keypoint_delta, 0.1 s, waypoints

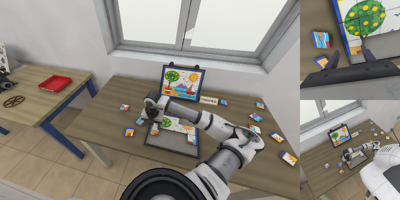R 13 583 364, 1 100 0, 97 0 -26, 66. Base. Camera 634, 0 71 70, 100 0 0

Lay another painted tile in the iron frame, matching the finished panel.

R451493544501500502501500500 B500500500
